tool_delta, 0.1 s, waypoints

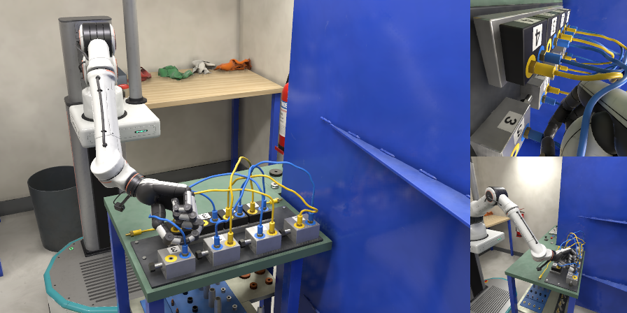R -109 692 1002, 38 47 -80, 90 1 43, 0, tips 25 55 155, 27 73 157, 9 64 89, -15 62 79, -31 60 72. Base. Camera 787, 1 41 91, 100 -2 0

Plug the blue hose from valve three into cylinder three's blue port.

R500500500499500501500t504526484i506476482m500501499r500500499l500500500 B500500500
